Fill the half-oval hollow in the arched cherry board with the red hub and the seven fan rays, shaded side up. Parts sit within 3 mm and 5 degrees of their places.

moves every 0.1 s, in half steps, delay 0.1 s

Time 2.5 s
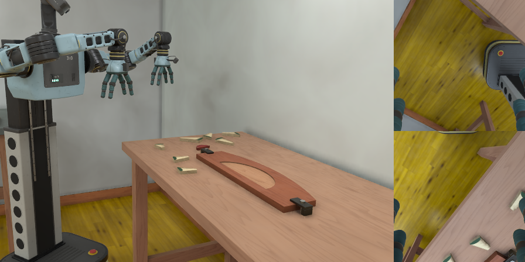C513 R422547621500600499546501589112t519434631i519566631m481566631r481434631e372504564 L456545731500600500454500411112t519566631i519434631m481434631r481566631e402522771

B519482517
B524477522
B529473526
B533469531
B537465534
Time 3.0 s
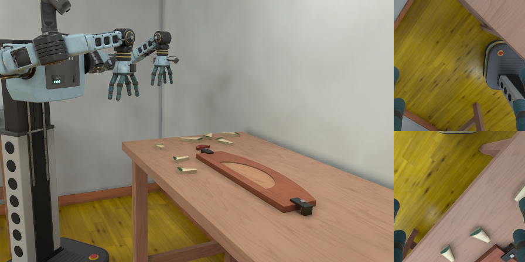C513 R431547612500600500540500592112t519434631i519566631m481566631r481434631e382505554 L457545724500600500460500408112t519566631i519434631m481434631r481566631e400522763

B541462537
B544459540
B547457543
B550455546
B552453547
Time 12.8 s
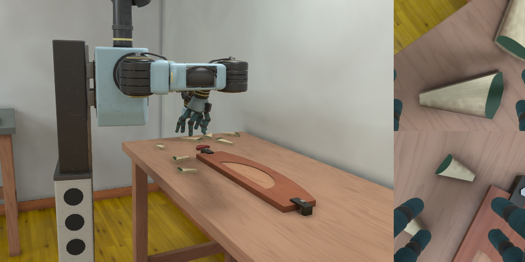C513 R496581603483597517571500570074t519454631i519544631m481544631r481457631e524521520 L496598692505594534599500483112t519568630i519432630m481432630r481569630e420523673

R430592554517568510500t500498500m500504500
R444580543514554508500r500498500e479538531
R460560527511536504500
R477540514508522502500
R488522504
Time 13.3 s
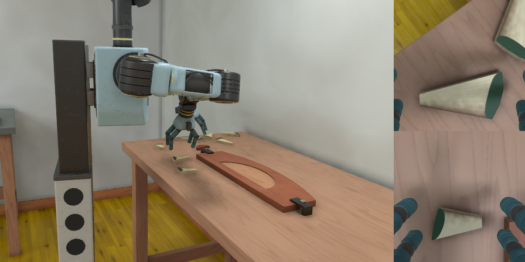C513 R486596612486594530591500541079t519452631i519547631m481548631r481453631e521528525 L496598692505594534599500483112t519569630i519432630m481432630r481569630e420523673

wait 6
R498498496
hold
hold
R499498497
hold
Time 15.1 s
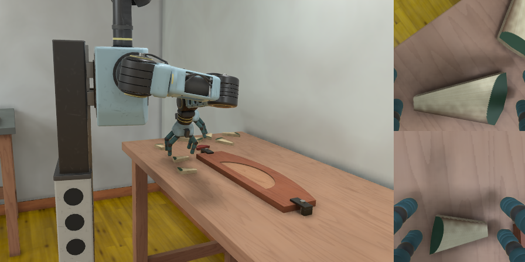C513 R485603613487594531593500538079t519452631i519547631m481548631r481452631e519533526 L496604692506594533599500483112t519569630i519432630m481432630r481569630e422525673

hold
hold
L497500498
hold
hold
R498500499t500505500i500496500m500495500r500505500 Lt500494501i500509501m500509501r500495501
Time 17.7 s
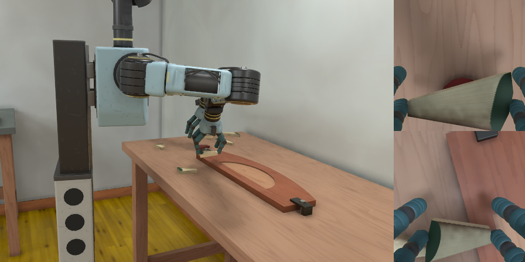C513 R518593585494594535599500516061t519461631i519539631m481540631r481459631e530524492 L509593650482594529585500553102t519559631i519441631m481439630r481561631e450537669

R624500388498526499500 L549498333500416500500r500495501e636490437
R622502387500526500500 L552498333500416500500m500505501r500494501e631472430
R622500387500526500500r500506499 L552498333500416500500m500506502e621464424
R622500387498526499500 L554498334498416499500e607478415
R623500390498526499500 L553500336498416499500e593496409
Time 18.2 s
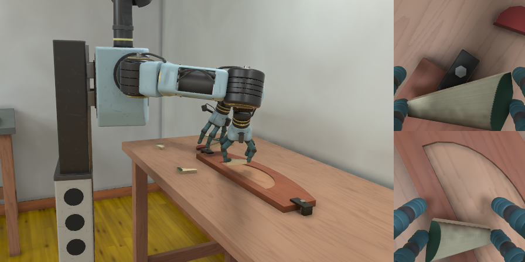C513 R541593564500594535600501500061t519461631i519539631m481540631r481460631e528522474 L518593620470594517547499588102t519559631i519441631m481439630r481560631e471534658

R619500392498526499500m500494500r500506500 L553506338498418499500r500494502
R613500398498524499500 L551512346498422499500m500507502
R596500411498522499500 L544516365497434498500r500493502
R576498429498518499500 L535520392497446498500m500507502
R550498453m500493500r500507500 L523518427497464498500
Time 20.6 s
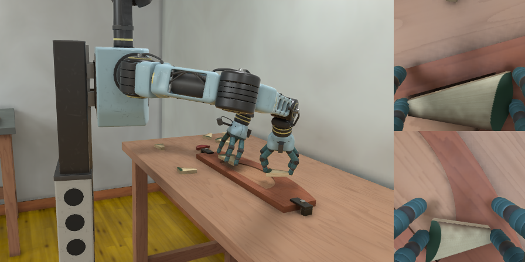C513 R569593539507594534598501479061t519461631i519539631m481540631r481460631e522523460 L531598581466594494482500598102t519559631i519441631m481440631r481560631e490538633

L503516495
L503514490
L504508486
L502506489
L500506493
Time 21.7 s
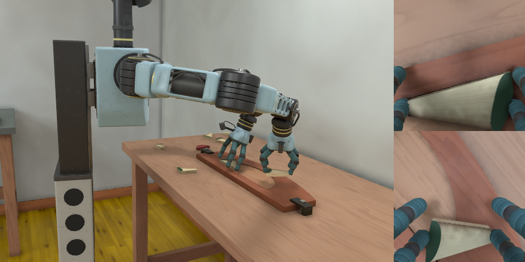C513 R569593539507594534598501479061t519461631i519539631m481539631r481460631e522523460 L532602579463593493483500598102t519559631i519441631m481440631r481560631e491540628

L496500502
hold
Lm500513503
Rm500489498
Lt500506500i500494500m500506504r500494504
R496498502500498500500 L496500502t500513496i500487497m500497501r500504501
R495498504500492500500r500512498 Lm500495500r500506500
R492498509500478500500m500488499 L497500505m500494498r500507498
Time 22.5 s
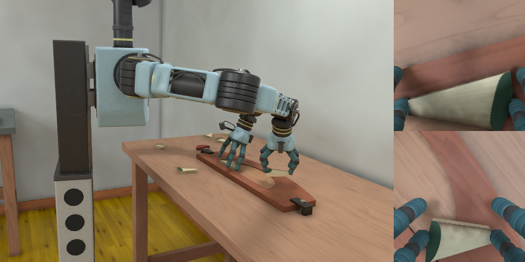C513 R569593539506594534598501480061t519461631i519539631m481539631r481461631e522523460 L532602579463593494483500598112t519568630i519433630m481438632r481562632e491540629

R489498514498462499500 L497498505m500493497r500508497
R483498520498440499500 L497494505m500493497r500507497
R480498525500422500500r500512499e517506541 L496490502m500495497r500506497
R476498528500408500500e519506549 L497482501r500503498
R474498531500400500500m500488500e520510559 L497476501m500498499
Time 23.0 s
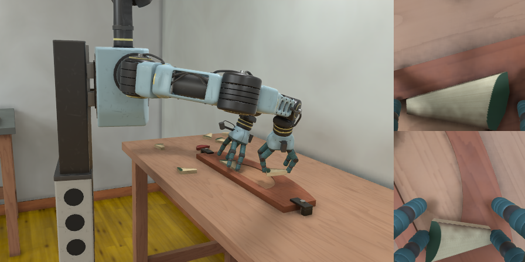C513 R567593542497594534600501509061t519461631i519539631m481539630r481461631e524525463 L532601580463593493482500598112t519572628i519428628m481430629r481571629e491539629

R472500530500396500500e521512566 L495470504
R474498528500394500500m500487500e519512572 L491466506
R475498527500394500500e520506580 L482466515
R476498528500394500500r500512500 L470470526500498500500
R477498526500394500500 L453476544500496500500
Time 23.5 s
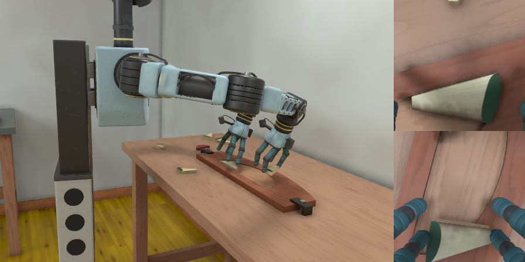C513 R561593548473594521564501577062t519461631i519539631m481539631r481461631e529526479 L530595581463593493482500598112t519572628i519428628m481428628r481572628e490537634

R480498525500394500500m500487499 L436482560500494500500
R481498524501394498500r500513499 L420490575500494500500
R481498524501394498500r500513499e501498583 L410496583500492500500
R484498523501394498500e498494581 L404498589500492500500
R487498522500394500500e493492577 L403498591500492500500
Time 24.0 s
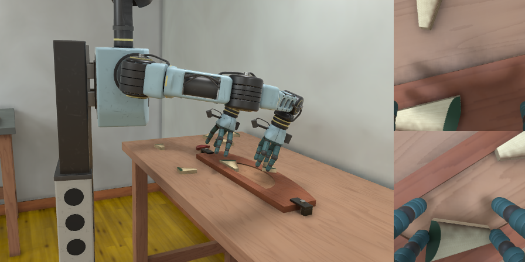C513 R558593552466594498494500600062t519461631i519539631m481539631r481460631e530527495 L517593594465593491478501598112t519572628i519428628m481428628r481572628e477537652

R488498521498394499500 L401500590502492501500
R489498522498394499500m500487498r500514499 L401500590502492501500
R491498523501394498500 L401500590502492501500
R493498524501394498500 L401498590502492501500
R494498525501394498500e491486541 L401500590502492501500
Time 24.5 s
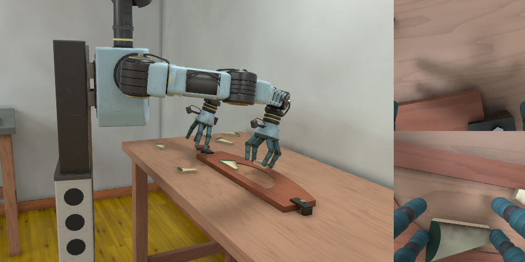C513 R556593556475594477433500575062t519461631i519539631m481539631r481460631e529526505 L500593611467594490473501596112t519572628i519428628m481428628r481572628e459534666

R493498526500394500500 L404500589502490501500
R495500527500394500500 L404500589502492501500
R497500528500394500500 L404500589502492501500
R498500531501394498500 L402502588502492501500
R498500531501394498500r500515498 L403506587502492501500
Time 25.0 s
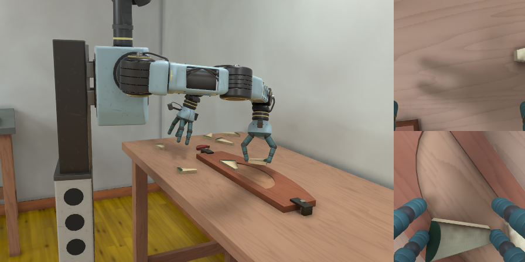C513 R556593562497594467400500509062t519461631i519539631m481539631r481460631e527523512 L480593630468594488467501594112t519572628i519428628m481428628r481572628e433527674

R495506532503396499500e502488501 L408512582502492501500
R495510532502402501500e501488503 L417516576502492501500
R495516527502416501500 L431518564
R498516522500432500500m500486499 L448518548503496499500
R498516515500454500500 L465516530
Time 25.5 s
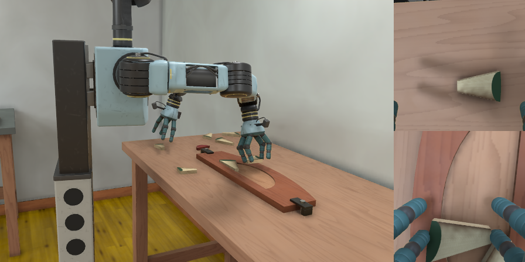C513 R556595569520594474421500438062t519461631i519539631m481540631r481461631e527521512 L462596647468594486462501592112t519572628i519428628m481428628r481572628e408516671

R498512508501474498500 L481512516
R498508503503488499500 L489508507500498500500
hold
Rm500485499
R498498496500500500500 L499498497
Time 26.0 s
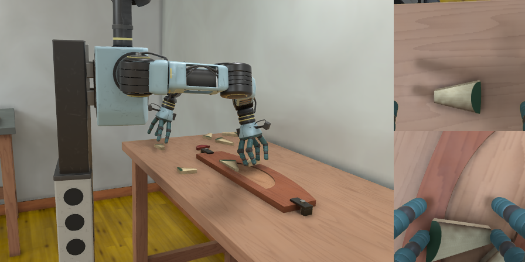C513 R556597571524595478432501426062t519461631i519539631m481540631r481461631e527522512 L458598651469594486460500592112t519572628i519428628m481428628r481572628e406515670

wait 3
R499500497
R500500496m500484499 L499498495
L500498493
Rm500484498r500514499
R499498495
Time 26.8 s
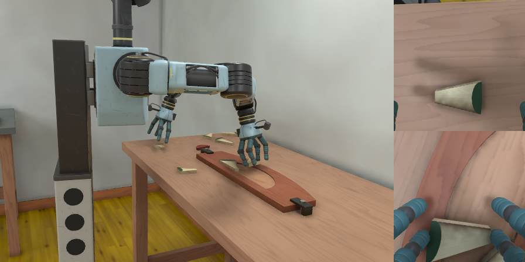C513 R556597571524595478432501426062t519461631i519539631m481539631r481461631e527522511 L459598650469594486460500592112t519572628i519428628m481428628r481572628e406515670

hold
hold
hold
R498506496 L498506499500502500500t500491503i500512503m500512503r500490503
R497514493r500515498 L498512499t500489503i500513503m500513503r500489503
R495518490 L498516499t500491503m500510503
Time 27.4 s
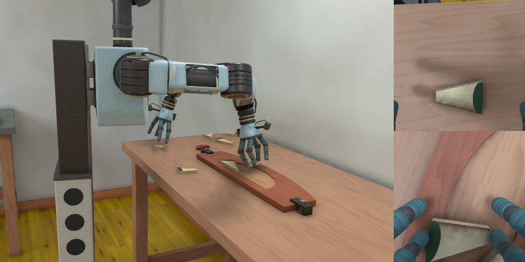C513 R556597571524595478432501426062t519461631i519539631m481539631r481460631e527522511 L459598650469594486460500592112t519570628i519430629m481430628r481570628e407515670

R491516488r500516498 L499518497t500487501i500514501m500514501r500486501
R489510487 L499526497t500486501i500513501m500513501r500486501
R488506486 L498532499t500488500i500512500m500512500r500487500
R493506489 L498530499t500497501i500504501m500505501r500494501
R495506492 L498524499t500488500i500520500m500520500r500479500
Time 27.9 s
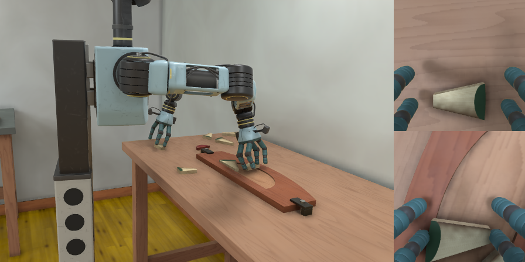C513 R555600569525594478432501426062t519461631i519539631m481539631r481461631e528523509 L459603650469594486461500592084t519550631i519450632m481450631r481551631e409517671

R498506496 Lt500497500i500504500m500504500r500494500
R498504499 Lt500486499i500520498m500520498r500480498
R500502500 L499500497t500502499i500494499m500495499r500506499
R500500500 Lm500493499
R500498500 Lm500491500r500510500
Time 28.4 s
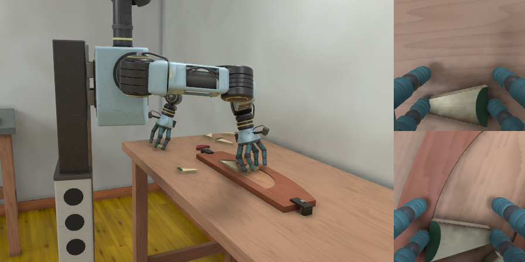C513 R555602568524595478432501426062t519461631i519539631m481539631r481461631e528524509 L458606650469594486461500592057t519539631i519465631m481462631r481538631e410518671

Lt500503500m500495500r500505500
Rr500517498 Lm500499500r500502500
hold
hold
Rt500488500i500512500m500497501r500504501 L499498497502502501500t500495500i500505500m500505500r500495500
R501498498t500487500i500513500m500501501r500501501
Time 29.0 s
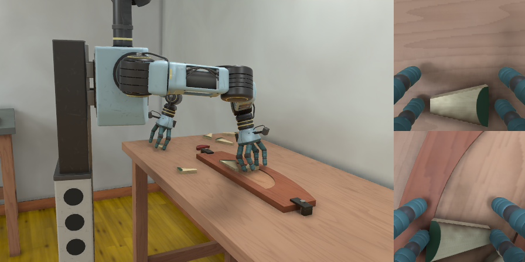C513 R555601569524595478432501426066t519458631i519541631m481539631r481460631e528524510 L459606650469594487461500592073t519544631i519456631m481456631r481545631e410518671

Rm500503501r500498501 Lt500495500m500505500r500495500
R500496500m500504501r500496501 L498498499t500495500i500505500m500505500r500495500
R500494500m500505500r500495500 Lt500496500i500505500m500505500r500495500
R498490499m500508499r500491499 L498496499t500496500i500505500m500505500r500494500
R498484499m500508499r500492499 L498490499t500490499i500514498m500514498r500485498
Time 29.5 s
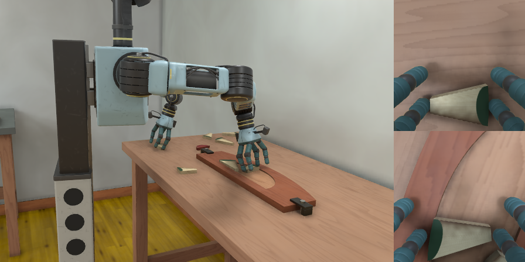C513 R555601569524595478432501426087t519448631i519551631m481545632r481456632e528524510 L459606650468594487462500592059t519537631i519463631m481462631r481539631e410518671

R499478497 L499482497t500486498i500521496m500522496r500478496
R498474496r500496499 L498468496t500502500i500498500m500501500r500499500
R498470496 L498456496m500501500
R498470496 L497448498500506500500e483496494
R498472496 L498446499500512500500r500498500
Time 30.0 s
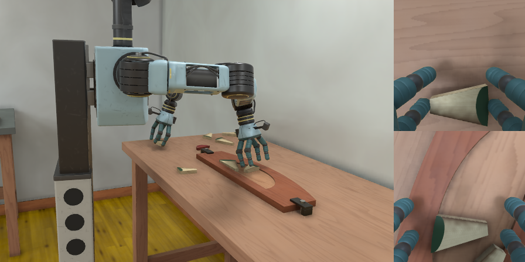C513 R555596569524595478432501427087t519448631i519551631m481552631r481448631e528521509 L459600650468594488463500593053t519535631i519466631m481462631r481538631e407516670

R498478496 L498454499500514500500i500497500m500503500r500497500
R498484496 L498464499500514500500
R498490496 L498478499r500496500
Re500494500
Lm500504500
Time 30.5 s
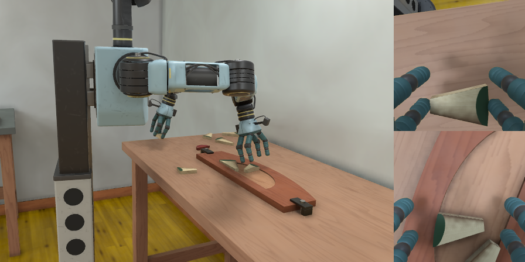C513 R555593569524595478432501426087t519448631i519551631m481552631r481448631e528520508 L458593650468594490470500595056t519536631i519464631m481462631r481538631e405516670

Lr500496500
hold
Lm500505500r500495500
hold
B501500500
Lr500495500 B503500500
Lm500506499r500494500 B504499500
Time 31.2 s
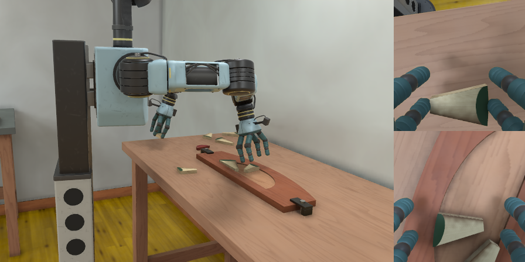C513 R555593569524595478432501426087t519448631i519551631m481552631r481448631e529519508 L458593651467594490470500595056t519536631i519464631m481462631r481538631e406516670

B505499500
B506499500
B507499500
B508499500
Lm500506499r500493499 B509499500
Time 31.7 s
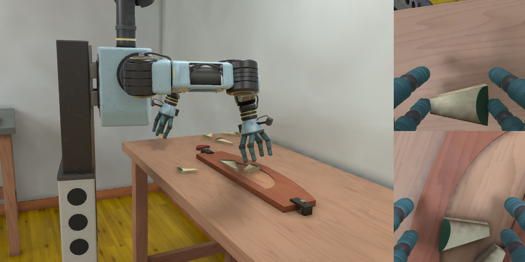C513 R558593569524595478432501426087t519448631i519551631m481552631r481448631e531519508 L461593651467594490470500595056t519536631i519464631m481463631r481538631e408516670

Lm500507500 B510499500
B510498500
L499498497r500493499 B511498500
B511498500
Lr500492499 B510499500
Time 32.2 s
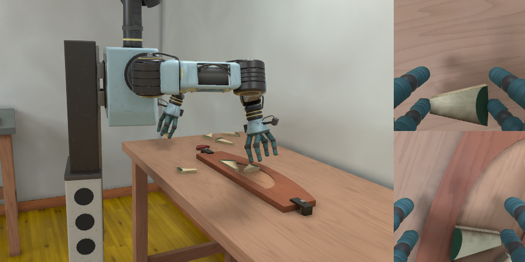C513 R564593570524595478432501426087t519448631i519551631m481552631r481448631e538519509 L467593652467594490470500595056t519536631i519464631m481463631r481537631e415516671

Lm500508499 B510499500
B510498500
B510498501
Lm500509499 B509499500
B508499500
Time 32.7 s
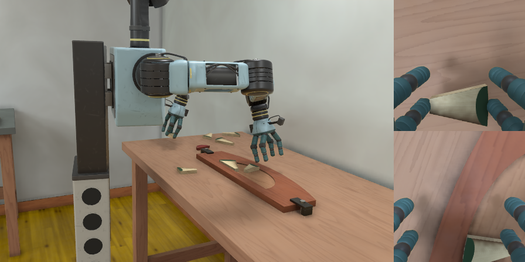C513 R569593571524595478432501426087t519448631i519551631m481552631r481448631e543519510 L472593652467594490470500595056t519536631i519464631m481463631r481537631e420516671

B507499500
B506499500
B504499500
Lm500510499 B503499500
Lr500491499
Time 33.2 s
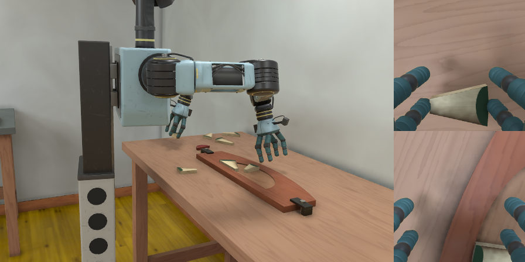C513 R572593571524595478432501426087t519448631i519551631m481552631r481448631e546519510 L476593653467594490470500595056t519536631i519464631m481463631r481537631e423516672

B501500500
B502500500
B504500500
B507499500
R501500498 B508499500
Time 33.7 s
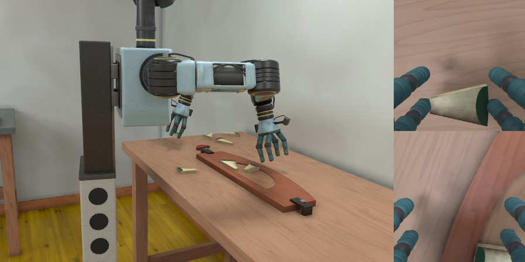C513 R573593571525594478432501426087t519448631i519551631m481552631r481448631e547519510 L476593653467594490470500595056t519536631i519464631m481463631r481537631e424516672

Lm500511499 B509499500
Lr500490500 B509499500
B507499500
B504499500
hold
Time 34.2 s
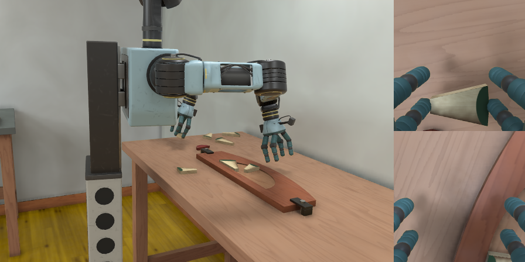C513 R578593572524595478432501426087t519448631i519551631m481552631r481448631e551519511 L481593654467594490470500595056t519536631i519464631m481463631r481537631e428516672

Lr500489499
Lm500511499
hold
hold
R500500496t500501500r500501500 L503498495500502500500
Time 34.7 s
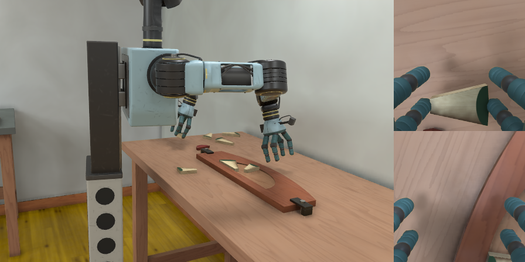C513 R578593572524594478432501426087t519448631i519551631m481552631r481448631e551519511 L481593653467594490470500595056t519536631i519464631m481463631r481537632e428516672

R501498491t500507501i500490501m500491501r500511501 L506498490500504500500r500488498
R502498480500502500500t500504500i500496500m500496500r500504500 L518498474500512500500
R507498469500504500500t500508500i500488500m500488500r500513500 L534498455500520500500m500512499
R513500447500508500500t500499499i500501499m500501499r500498499 L556500431500532500500m500512499
R520500428500512500500t500498500r500497500 L573500411500542500500
